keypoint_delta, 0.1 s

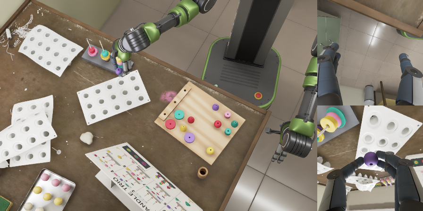R -237 1200 658, -25 93 -26, 69 -2 -72, 24, tips 0 -21 145, 12 21 147, -12 21 147. L 413 1263 344, 0 100 0, 28 0 96, 126, tips 0 75 145, 12 -74 147, -12 -74 147. Camera 1357, -5 92 38, 100 6 0

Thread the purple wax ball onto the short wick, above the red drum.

R442485539507500494484501515t500507498i500496499m500493498 L500500500
